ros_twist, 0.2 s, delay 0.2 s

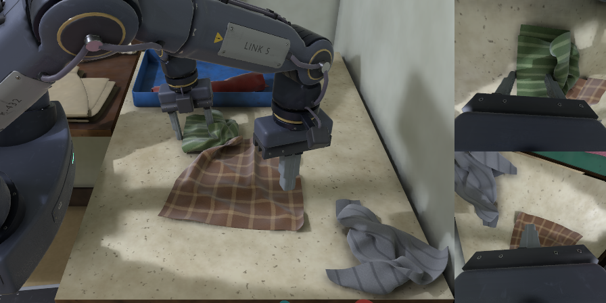R 564 -135 119, 0 0 -100, -98 -21 0, 0. L 426 181 18, 15 -2 -99, 98 -12 15, 63. Base. Camera 398 -712 611, 9 80 -59, 99 -11 0

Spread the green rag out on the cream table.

right_twist: {linear: {x: 0.000, y: 0.000, z: 0.000}, angular: {x: 0.00, y: 0.00, z: 0.00}}
right_gripper: {position: 0.004}
left_twist: {linear: {x: 0.001, y: -0.002, z: -0.001}, angular: {x: 0.00, y: 0.00, z: 0.00}}
left_gripper: {position: 0.053}
cmd_vel: {linear: {x: 0.000, y: 0.000}, angular: {z: 0.00}}
